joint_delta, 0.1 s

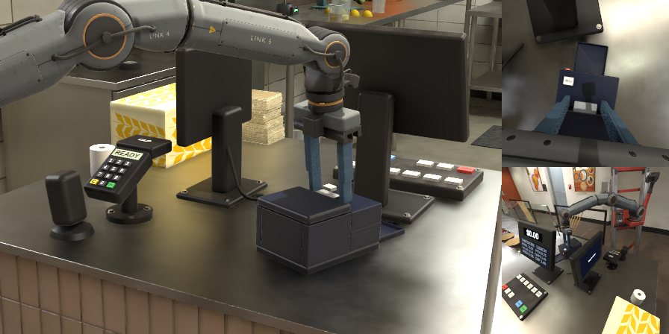R joints 76 62 41 2 69 -12, 240 -819 116, 6 -12 -99, -90 -43 -1, 68. Torso joints 668. Camera -1163 -272 625, 92 -26 -30, -26 -96 1

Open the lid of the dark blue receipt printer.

R500501503500496500500
